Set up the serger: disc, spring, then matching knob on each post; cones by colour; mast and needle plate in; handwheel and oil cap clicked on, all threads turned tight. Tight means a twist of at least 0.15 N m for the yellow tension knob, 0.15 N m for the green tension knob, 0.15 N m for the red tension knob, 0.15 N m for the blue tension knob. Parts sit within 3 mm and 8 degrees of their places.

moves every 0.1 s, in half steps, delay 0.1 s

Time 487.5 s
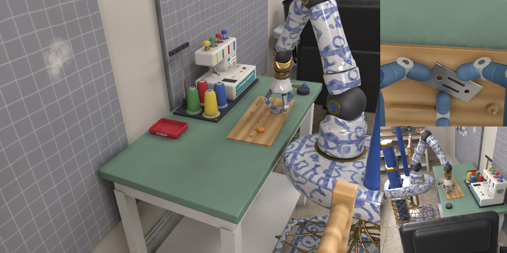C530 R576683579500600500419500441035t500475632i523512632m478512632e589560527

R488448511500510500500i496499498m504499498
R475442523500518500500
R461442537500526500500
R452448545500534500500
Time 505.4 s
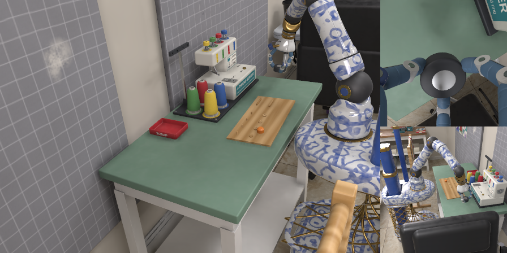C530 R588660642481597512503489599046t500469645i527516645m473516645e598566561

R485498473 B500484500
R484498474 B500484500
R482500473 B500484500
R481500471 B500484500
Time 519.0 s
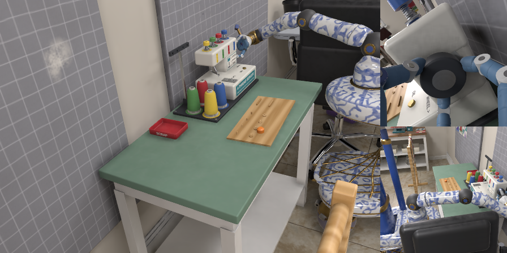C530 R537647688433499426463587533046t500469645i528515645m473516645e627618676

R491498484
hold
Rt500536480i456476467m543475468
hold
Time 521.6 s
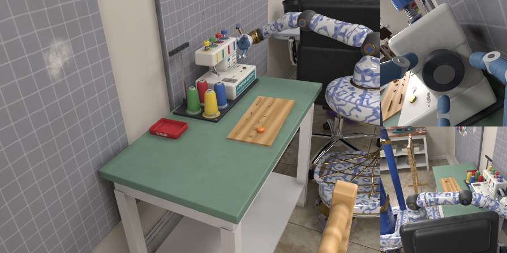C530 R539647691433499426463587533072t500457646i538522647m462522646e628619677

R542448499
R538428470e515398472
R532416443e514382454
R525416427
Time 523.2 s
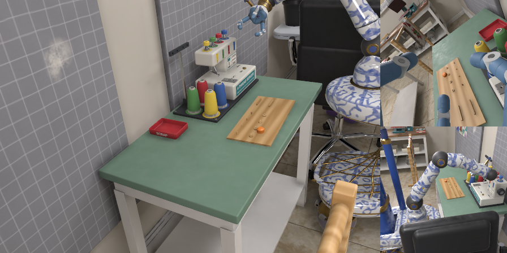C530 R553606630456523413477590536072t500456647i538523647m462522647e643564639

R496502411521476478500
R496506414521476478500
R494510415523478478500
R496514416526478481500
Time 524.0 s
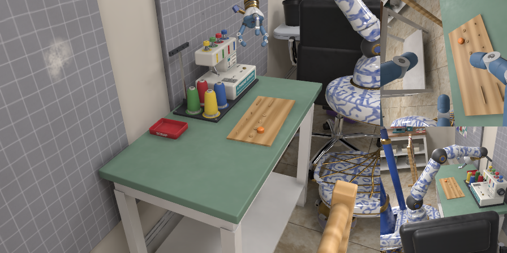C530 R552611594498560420487579560072t500456647i538523647m462522647e632567624

R494532423533480491500
R495532422533480494500
R495538425533480497500
R497542426534480501500
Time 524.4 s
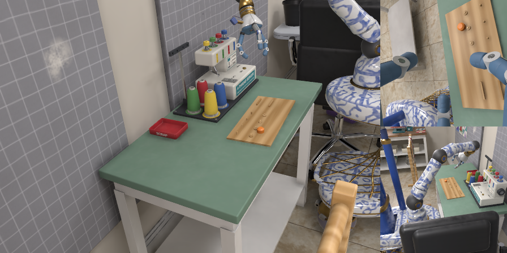C530 R552618578513577437482564575072t500456647i538523647m462522647e624572614

R497546426534482504500
R497550426532482505500
R497556426531482509500
R497562426531482512500
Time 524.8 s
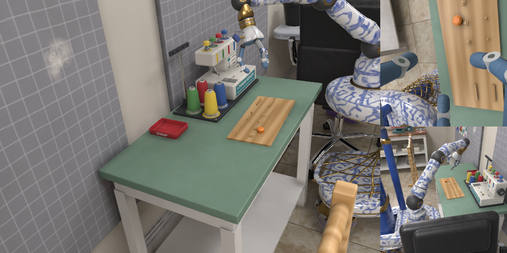C530 R551629562520591463469542585072t500456647i538523647m462522647e618581598

R500568426531482515500
R498576428531482518500
R498584431528482521500
R498590436523482522500
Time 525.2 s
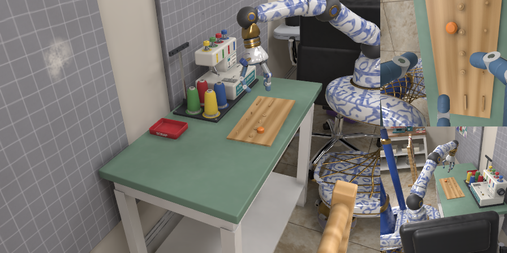C530 R550643549514598483456521587072t500456647i538523647m462522647e618586587

R499592449518484519500
R500586465514488515500
R501568483508494512500
R500546494
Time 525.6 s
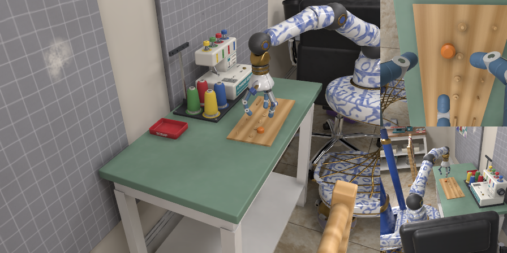C530 R549662538503600499445503583072t500456647i538523647m462522647e620591575

R500522500
R499508501500500500500
hold
hold
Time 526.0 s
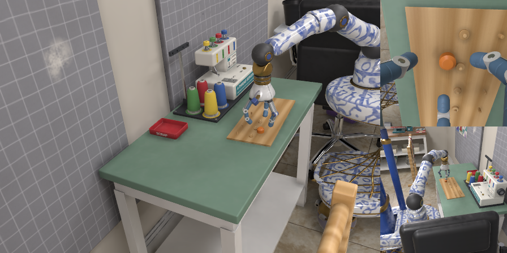C530 R549668538500600500444500583072t500456647i538523647m462522647e620591574

Rt500503500i498498500m502499500
Rt500508500i493495500m507496500
Rt500512500i490493500m510494500
Rt500512500i489494500m510494500
Rm507496500
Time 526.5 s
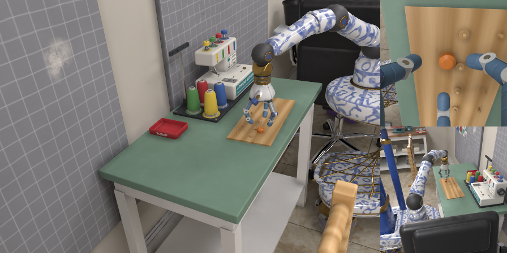C530 R549668538500600500444500583058t500464647i532519647m468519647e620591574

Rt500511497i486492495m514492495
Rt500502500i498499500m502499500
Rt500503499i495497498m504497499
Rt500516494i481489490m519489491
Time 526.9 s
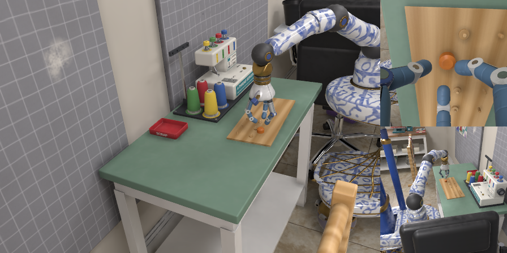C530 R549668538500600500444500583032t500475645i520512645m479512645e620591574

R500500500t500500501i501501501m499500501
R498506504
R497516508
R495526510t500496501
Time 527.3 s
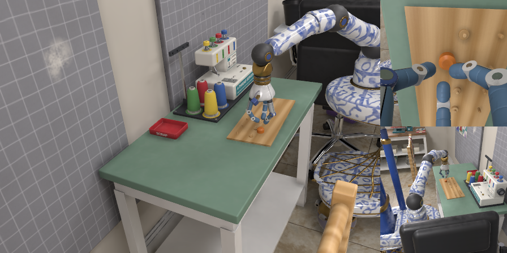C530 R549668538500600500444500583026t500478646i517510645m482510645e620592574

R496532507
R497534503
R500532500
R501526501
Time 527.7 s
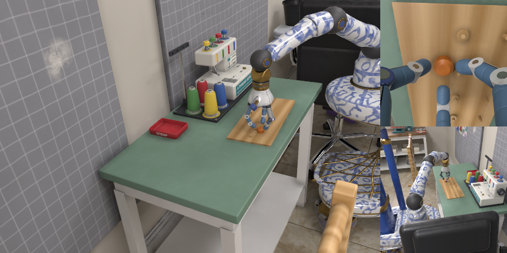C530 R548675539500600500444500583036t500474647i522513646m477513646e619593574

R500518500
R500508500
hold
hold
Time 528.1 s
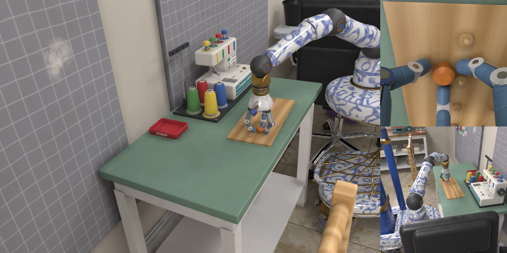C530 R548679539500600500444500583036t500474647i522513646m477513646e618595574

R500500500
Rt500503500i498498500m502499500
Rt500505500i496497500m504498500
Rt500505500
Rt500505500i496498500m504498500
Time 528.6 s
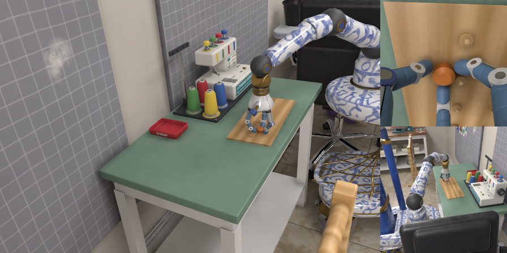C530 R548679539500600500444500583030t500477647i520511647m480511646e618595574

Rt500504500i496498500m504498500
Rt500501500i499499500m501500500
Rt500506497i492495496m508496496
Rt500511494i485491491m515492492
Rt500515493i481489489m518489490
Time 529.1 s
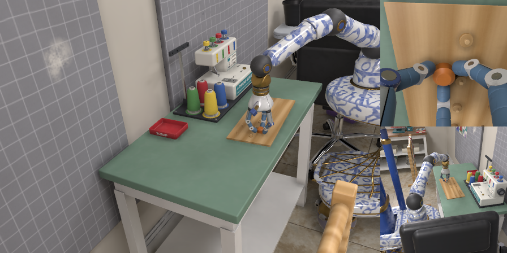C530 R548679539500600500444500583025t500480647i518510647m482510646e618595574

hold
Ri483490490
hold
hold
R500484500
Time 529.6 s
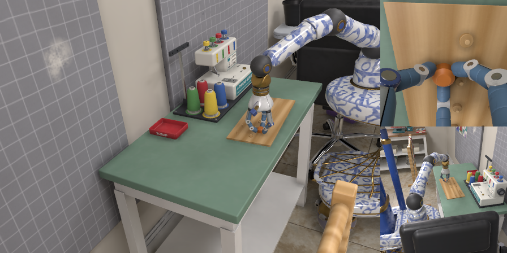C530 R548679539500600500444500583022t500481646i516510646m483510646e618595574

R500466503
R501456516500498500500
R500454535500496500500
R501452562500494500500
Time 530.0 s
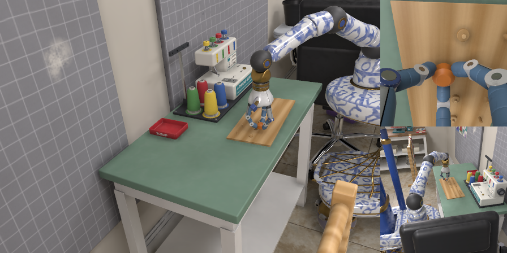C530 R548674540500600500443500582022t500481646i516510646m483510646e619592575

R500454585500494500500
R500458599500492500500
R501462606501490499500
R501464609501488499500
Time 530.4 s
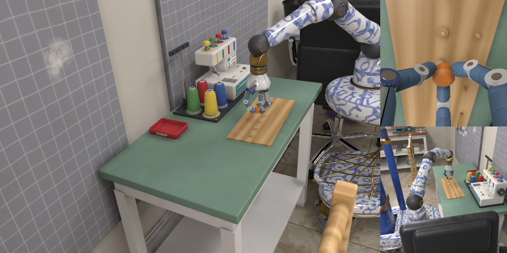C530 R548663559499600499439500579022t500481646i516510646m483510646e623579587

R499466610501488499500
R499470610501486499500
R502472610501486499500
R502474610500486500500
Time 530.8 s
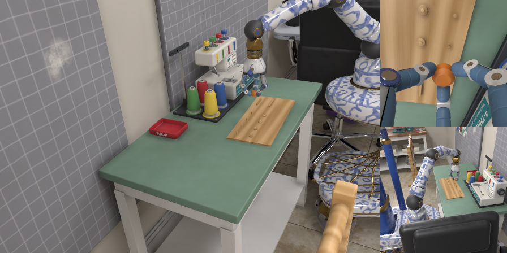C530 R548657579500600500432500574022t500481646i516510646m483510646e625574595

R501474612500486500500
R501476612501486499500
R499478610501486499500
R499482610501486501500
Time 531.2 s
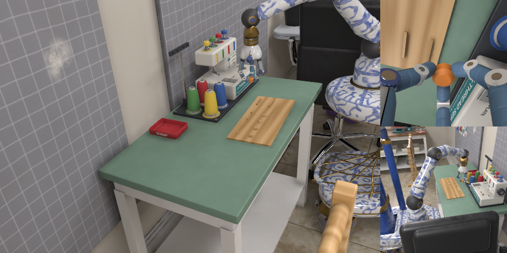C530 R549652603500600499425500566022t500481646i516510646m483510646e628570605

R499484613501488501500i484489491
R501484615501488499500
R501486615501488499500
R501490612501490499500
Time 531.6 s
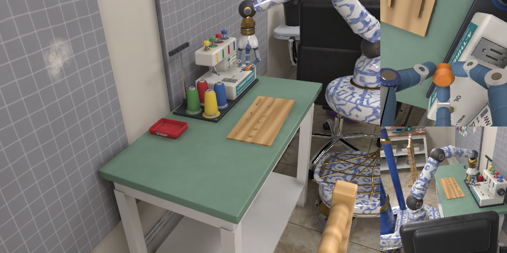C530 R549648626500600500419500559022t500481646i516509646m483509646e628569615

R501496609500490500500
R500504599501492501500e486516535
R500512582501494501500
R501520551
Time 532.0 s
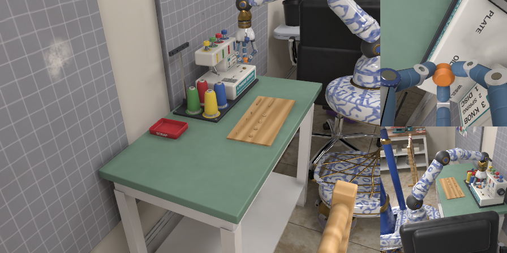C530 R549648649500600499415500553022t500481646i517509646m483509646e625572624

R501524527
R500516508
hold
hold
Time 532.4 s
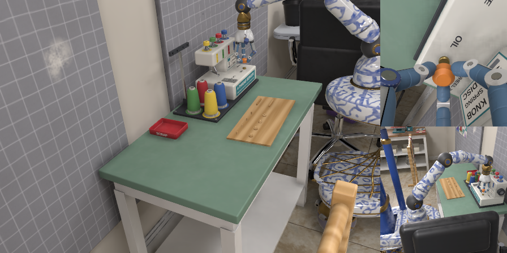C530 R549652656500600500414500551022t500481646i517509646m483509646e624574627

hold
R500502500
R500506500
R500510500
R500512500
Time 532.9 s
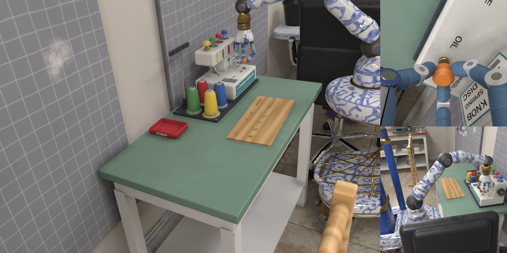C530 R549652656500600500414500552022t500481646i517509646m483509646e624574627

R501512501
R501510501
R500510500
R500510500
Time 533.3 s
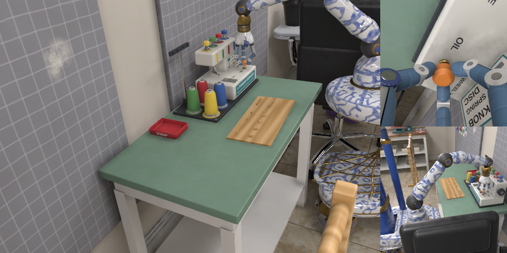C530 R549655656500600500414500551022t500481646i517509646m483509646e623575627

R500510500
R500510500
R500510500
R500510500
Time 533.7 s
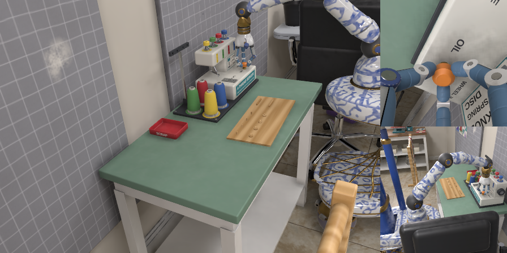C530 R549657656500600500414500551022t500481646i517509646m483509646e623575627

R500510500
R500510500
R501508499
hold
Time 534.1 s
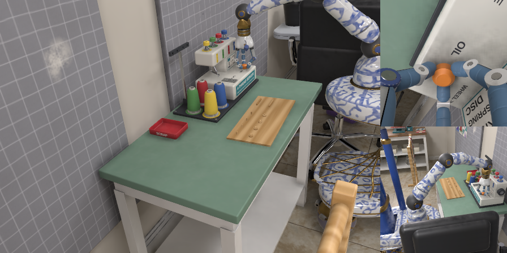C530 R549659656500600500414500551022t500481646i516509646m483509646e622576627

hold
R500500500t500510495i488492494m513492493
Rt500504498i496497498m505497498
Rt500499500i501500500m499500500
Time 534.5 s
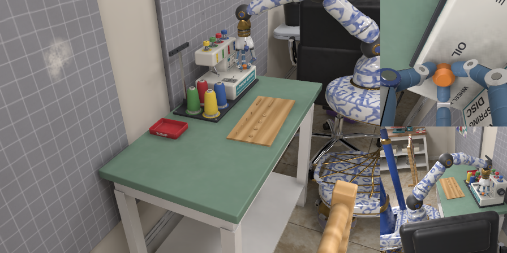C530 R549660656500600500414500551022t500481646i517510646m483510646e622576627

Rt500499500i501501500m499501500
Rt500498500i501501500m499501500
R500498500i501501500m499501500
R500490500
R500480500
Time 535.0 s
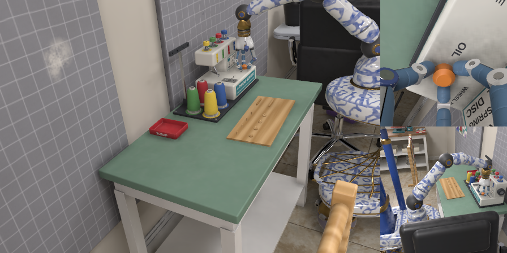C530 R549660656500600500414500551028t500479646i519511646m481511646e622576627

R503474500t500499500
R501474501t500498500i501500500
R500484500m499500500
hold
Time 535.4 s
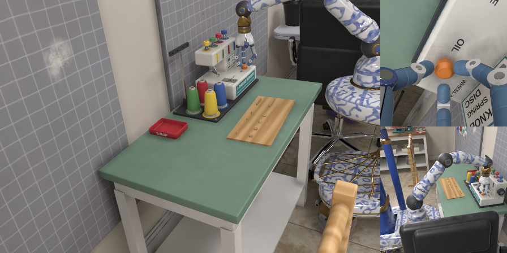C530 R549655656500600500414500551029t500478646i519511646m480512646e623575627

Ri501501500
hold
Rt500502500i498499500m502499500
Rt500504500i496498500m504498500
R500498500
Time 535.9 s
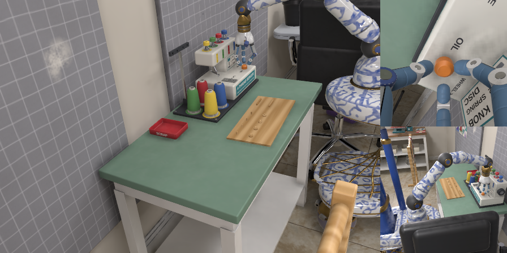C530 R549654656500600500414500552029t500478646i519511646m480511646e623575627

Rt500504500i496498500m504498500
Rt500504500i496498500m504498500
Rt500504500i496498500m504498500
Rt500504500i496497500m504498500
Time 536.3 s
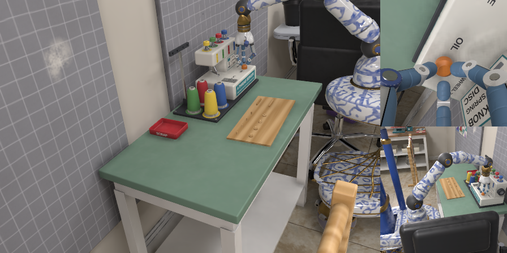C530 R549654656500600500414500551018t500483646i515509646m485509646e623575627

Rt500504500i496497500m504498500
Rt500504500i496497500m504498500
Rt500504500i496498500m504497500
Rt500504500i496498500m504497500
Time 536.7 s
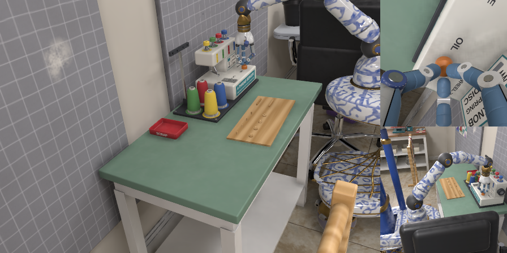C530 R549654656500600500414500551007t500488646i510506647m490506647e623575627

R500504500t500504500i496498500m504497500
R500508500t500504500i496497500m504498500
R500508500t500504501i496497500m504498500
R501508501t500501500i498499499m502499499
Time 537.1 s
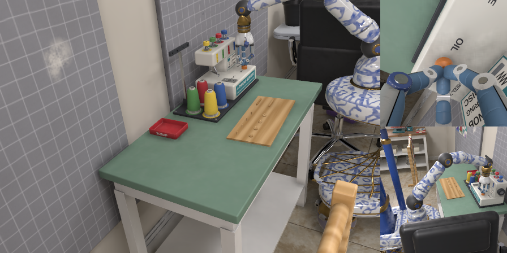C530 R549655656500600500414500551000t500492647i507504647m493504647e623575627

R500512500t500504498i494497497m506497497
R500516500t500505497i493497497m507497497
R500518500
R500520500
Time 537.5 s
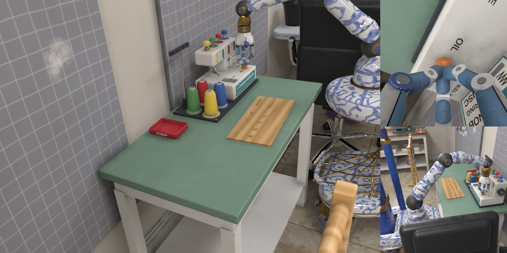C530 R549655656499600500414499551000t500492647i506503647m494503647e623575627

hold
R501520499i495497497m506497497
Rm505497497
hold
R501516499t500504498i495497498m505498498
R501506499t500500499i500500499m500500499
R501490499t500491499i509505500m491505500
R507470496t500486499i515508500m485508500
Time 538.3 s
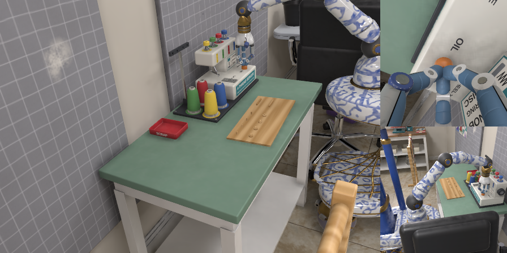C530 R549655656499600500414499551000t500491647i506503646m494503646e623575627

R516452491t500487500
R533448480m492505501
R551450469
R563446462
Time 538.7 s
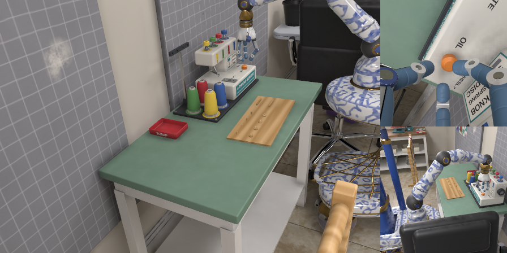C530 R553648654500600500414500551029t500477646i520511646m480510646e628571626

R565444461
R558446465i499500500m501500500
R546450473
R533460480
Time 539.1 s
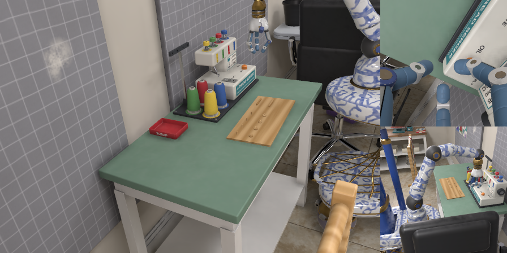C530 R565636646499600500414499551031t500477646i521511646m479511647e642560621

R523474487
R510488493
R503496497
hold
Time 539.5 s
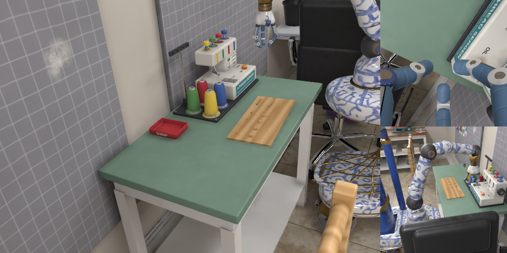C530 R571630643499600500414499551030t500477646i520511646m480511647e648557619

hold
hold
hold
hold
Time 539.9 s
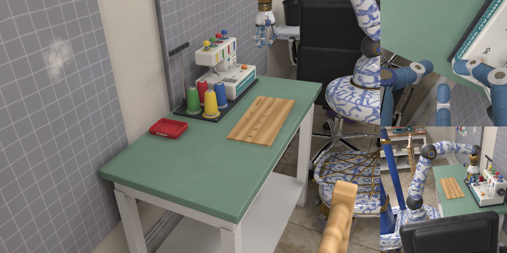C530 R571630643500600500414500551030t500477646i520511646m480511647e648558619

hold
hold
hold
hold
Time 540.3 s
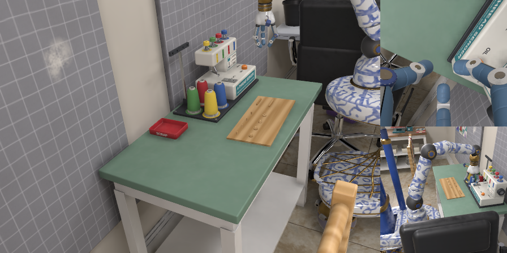C530 R571630643500600500414500551030t500477646i520511646m480511647e648558619

done
